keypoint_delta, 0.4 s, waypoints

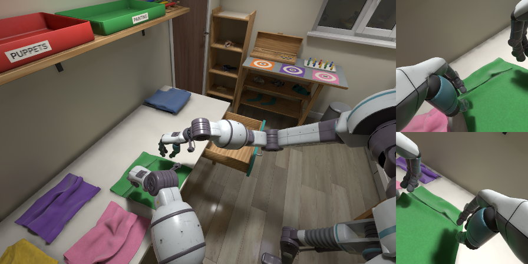R -127 740 621, -21 98 0, -92 -20 33, 15, tips 19 40 152, 32 75 156, 4 76 155. L -219 745 447, -14 98 16, 86 20 -46, 18, tips 21 -39 153, 30 -77 155, 6 -77 154. Base. Camera 1649, 3 68 73, 100 -4 0

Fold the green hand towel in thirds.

R552504483480498501468486507t501496501i498504500m501504500 L553505468484498514475487517t500503500i500498500m500498500
